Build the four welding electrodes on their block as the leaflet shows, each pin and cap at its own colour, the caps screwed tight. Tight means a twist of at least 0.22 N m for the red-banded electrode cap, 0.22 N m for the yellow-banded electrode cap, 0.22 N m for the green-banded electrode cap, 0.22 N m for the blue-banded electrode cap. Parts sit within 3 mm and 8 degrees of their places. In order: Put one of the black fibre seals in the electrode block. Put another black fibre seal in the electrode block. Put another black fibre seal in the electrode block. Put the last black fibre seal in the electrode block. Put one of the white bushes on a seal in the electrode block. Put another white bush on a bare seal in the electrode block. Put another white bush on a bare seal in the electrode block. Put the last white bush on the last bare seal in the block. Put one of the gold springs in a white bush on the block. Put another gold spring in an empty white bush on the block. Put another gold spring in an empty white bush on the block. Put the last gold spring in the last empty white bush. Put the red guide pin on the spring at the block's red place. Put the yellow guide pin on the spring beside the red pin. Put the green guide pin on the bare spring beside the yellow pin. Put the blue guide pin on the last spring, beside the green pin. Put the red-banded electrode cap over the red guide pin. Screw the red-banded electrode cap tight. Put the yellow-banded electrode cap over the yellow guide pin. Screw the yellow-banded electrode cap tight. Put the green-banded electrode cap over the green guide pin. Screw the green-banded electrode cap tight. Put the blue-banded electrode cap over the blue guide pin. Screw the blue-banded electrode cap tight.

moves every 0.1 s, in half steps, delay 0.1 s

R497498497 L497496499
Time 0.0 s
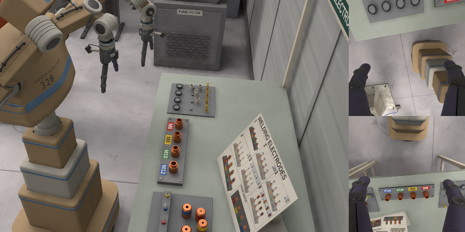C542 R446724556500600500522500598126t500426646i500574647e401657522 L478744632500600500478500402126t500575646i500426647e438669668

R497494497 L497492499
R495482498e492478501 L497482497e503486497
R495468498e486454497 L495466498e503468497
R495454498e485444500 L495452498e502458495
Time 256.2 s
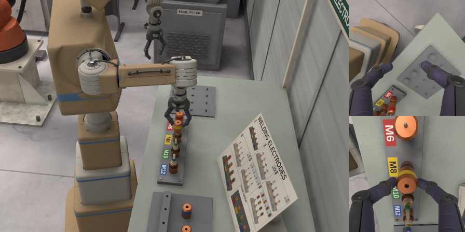C542 R516782555500600500599500484031t500476646i500523646e515682510 L486757655500600500579500562049t500533646i500467647e457664694

hold
Ri500475490
hold
R498496494
R499498492
hold
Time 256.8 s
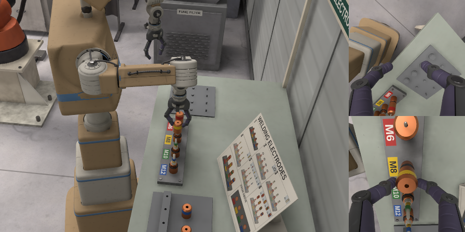C542 R515782555500600500599500484031t500476645i500523646e515682510 L486757655500600500579500562049t500533646i500467647e457664694

hold
hold
hold
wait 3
R499500498
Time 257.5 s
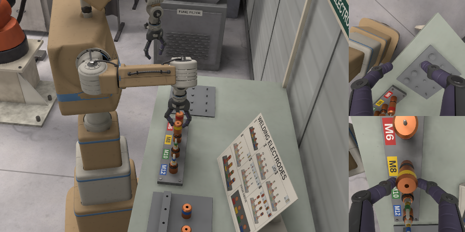C542 R516782555500600500599500484031t500476645i500523646e515682509 L486757655500600500579500562049t500533646i500467647e457664694

R499504498
R497504499
R497504497
R497506497
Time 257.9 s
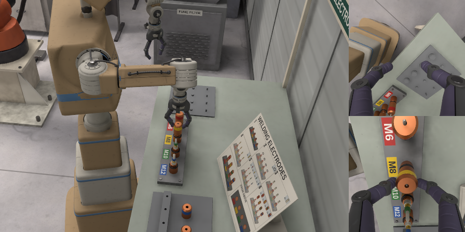C542 R516783555500600500599500484031t500476645i500523646e515683510 L486757655500600500579500562049t500533646i500467647e457664694

R498506496
R499504498
R499504498
R497504497
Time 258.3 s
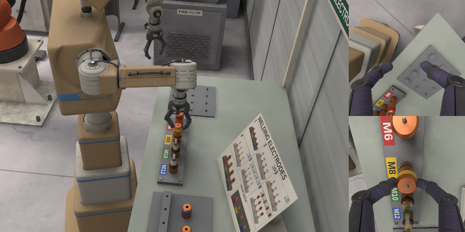C542 R516785555500600500599500484031t500476645i500523646e515684510 L486757655500600500579500562049t500533646i500467647e457664694

hold
R498496496
hold
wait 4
R497496499500546500500t500514495i500479492
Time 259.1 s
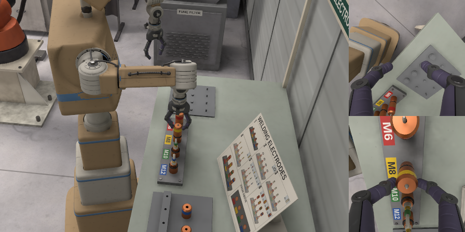C542 R516785555500600500599500484031t500476645i500523646e515685510 L486757655500600500579500562049t500533646i500467647e457664694

R497496499500592500500t500512496i500482494
R497498497500610500500t500510497i500484495
R497498497500608500500i500486496
R498496496500610500500t500509497
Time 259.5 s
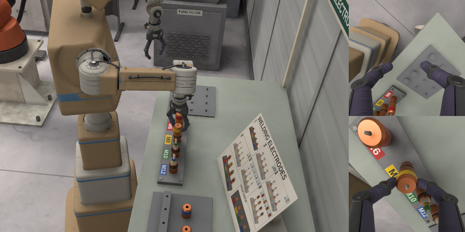C542 R516785555500600500577500436031t500476645i500524646e515688509 L486757655500600500579500562049t500533646i500467647e457664694

R497498497500610500500i500487496
R497498497499608498500t500508498e498510501
R497496497499608498500i500488497e499502503
R497498499500608500500i500487496e500496504
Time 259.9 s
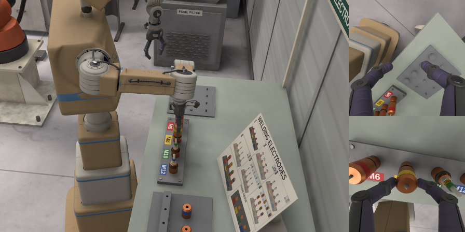C542 R516785555500600499495499400032t500475646i500523646e514692507 L486756655500600500579500562049t500533646i500467647e457664694

R497498499502610499500i500488496
R497496497500610500500e500498500
R497498497500608500500
R499498498500608500500i500490497e501494506
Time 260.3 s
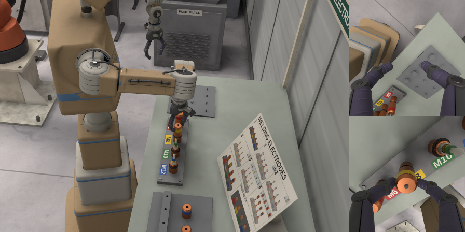C542 R515785555500600500430500429032t500475646i500523646e514692507 L486757655500600500579500562049t500533646i500467647e457664694

R499498498500612500500
R497498497500610500500t500508498e500502504
R497498497500610500500e499502498
R497498497500612500500e500496500
